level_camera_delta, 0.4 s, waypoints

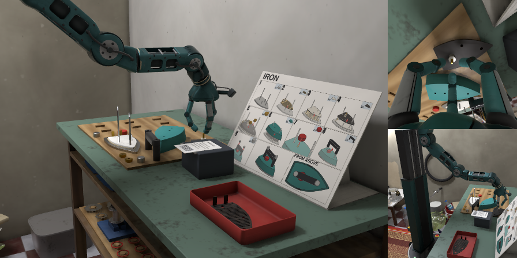R 34 368 1370, 0 100 0, -62 0 -79, 32, tips 0 -24 153, 21 12 152, -21 12 153. Base. Camera 440, 0 26 96, 100 -1 0

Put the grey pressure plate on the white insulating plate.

R501538500500501500501t500500500i501500500m500500500 B500500500
